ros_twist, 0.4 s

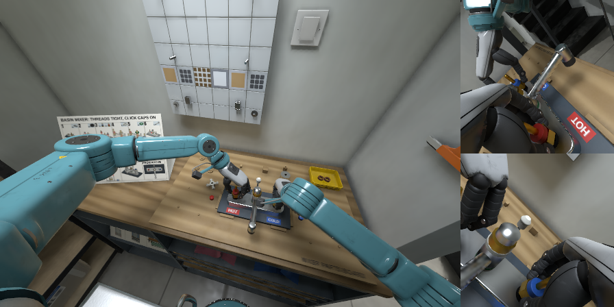R 468 -72 81, 0 -1 -100, 100 2 0, 23, tips 15 27 124, 24 64 125, 7 65 125. L 469 81 80, 0 1 -100, 5 100 1, 22, tips 14 -27 124, 25 -65 127, 6 -65 126. Base. Camera 146 20 578, 72 18 -67, 24 -97 0

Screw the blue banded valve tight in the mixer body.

right_twist: {linear: {x: -0.002, y: 0.000, z: 0.000}, angular: {x: 0.01, y: 0.00, z: 1.39}}
right_gripper: {position: 0.034}
right_thumb: {thumb_x: 0.000, thumb_y: -0.013, thumb_z: 0.000}
right_index: {index_x: 0.000, index_y: 0.014, index_z: 0.000}
right_middle: {middle_x: -0.004, middle_y: 0.012, middle_z: 0.000}
left_twist: {linear: {x: -0.003, y: -0.002, z: 0.002}, angular: {x: 0.00, y: 0.00, z: 1.38}}
left_gripper: {position: 0.035}
left_thumb: {thumb_x: 0.001, thumb_y: 0.012, thumb_z: 0.000}
left_index: {index_x: -0.002, index_y: -0.015, index_z: -0.003}
left_middle: {middle_x: 0.000, middle_y: -0.019, middle_z: -0.001}
cmd_vel: {linear: {x: 0.000, y: 0.000}, angular: {z: 0.000}}
